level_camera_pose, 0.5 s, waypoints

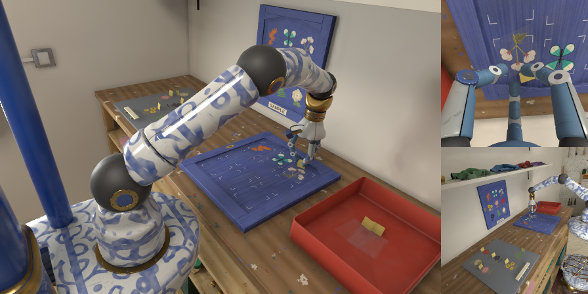R 287 518 767, -2 100 1, 0 -1 100, 23, tips 0 -20 147, 17 9 146, -17 10 146. Base. Camera 593, 2 53 85, 100 -3 0
R572629442498600501500499600023t500500500i500500500m500500500 B500500500

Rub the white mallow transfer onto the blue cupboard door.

R575629450498600501556500583023
